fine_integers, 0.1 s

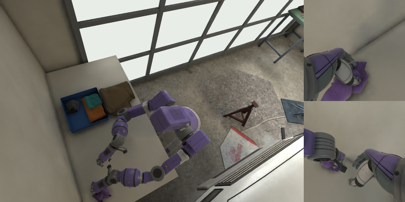R 621 -79 171, 20 17 -96, 98 0 21, 41, tips 14 19 124, 21 75 126, 4 75 126, -13 75 122. L 748 7 26, 14 -2 -99, -98 13 -15, 40, tips 15 -20 124, 21 -74 125, 4 -74 125, -13 -75 121. Base. Camera 618 144 1469, -38 -30 -87, -79 59 15
62089,-7859,17068,21682,22020,4173,4111,1446,1884,12423,2081,7499,12568,395,7490,12551,-1295,7518,12179,74767,733,2647,-20078,22819,-1649,3969,1491,-1974,12409,2092,-7443,12511,412,-7444,12536,-1276,-7462,12149,0,0,0

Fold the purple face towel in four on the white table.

62089,-7861,17063,21683,22020,4172,4145,1459,1858,12425,2077,7529,12565,398,7526,12547,-1292,7527,12176,74802,730,2495,-20214,22775,-1542,4007,1508,-1961,12408,2089,-7492,12509,413,-7515,12538,-1278,-7449,12149,3,-2,0
